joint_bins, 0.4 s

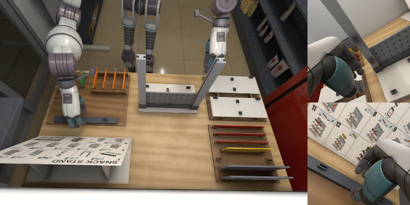R joints 51 12 -34 78 20 -73 19, 836 -32 922, 0 0 -100, 98 22 0, 38, tips 21 29 153, 30 87 155, 6 87 155. L joints 1 110 -22 132 24 -42 99, 512 476 1051, 15 3 -99, -95 -26 -15, 15, tips 22 -40 153, 30 -76 155, 5 -76 154. Torso joints 557. Base. Camera 1056 322 1639, -46 -7 -89, -23 97 4

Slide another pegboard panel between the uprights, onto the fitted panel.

127 128 128 128 128 128 128 81 128 128 128 128 128 128 128 128 128 164 142 64 109 96 175 147 34 128 128 128 128 128 128 128 128 128 128 128 128 128
